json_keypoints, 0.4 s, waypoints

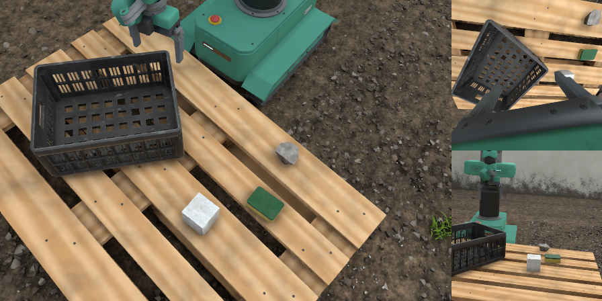R 589 70 503, 7 6 -100, -21 98 4, 110. Camera 1031 588 1217, -40 -26 -88, -61 79 4
{"arm": {"points": [581.1, 63.2, 622.5, 602.6, 6.6, 500.3, 575.5, 133.6, 505.7]}}

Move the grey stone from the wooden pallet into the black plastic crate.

{"arm": {"points": [520.4, 152.7, 564.2, 575.5, 125.7, 442.3, 499.7, 230.6, 454.0]}}
